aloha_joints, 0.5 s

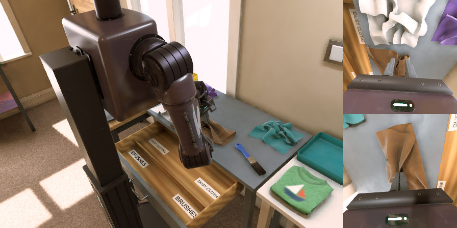R joints 6 10 -51 99 22 -85 -60, 413 -2 866, 26 -1 -96, -96 0 -26, 2. L joints 26 40 -43 102 -80 -39 33, 418 149 887, 10 -18 -98, 99 0 10, 28. Torso joints 847. Base. Camera -241 -683 1613, 45 67 -59, 78 -61 -10
[0.458, 0.703, -0.757, 1.777, -1.401, -0.678, 0.582, 0.25, 0.098, 0.173, -0.893, 1.735, 0.390, -1.490, -1.052, 0.02, 0.847, 0.000, 0.000, 0.000]

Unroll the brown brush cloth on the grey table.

[0.457, 0.703, -0.758, 1.775, -1.399, -0.678, 0.579, 0.25, 0.113, 0.161, -0.816, 1.768, 0.185, -1.544, -0.924, 0.03, 0.847, 0.000, 0.000, 0.000]
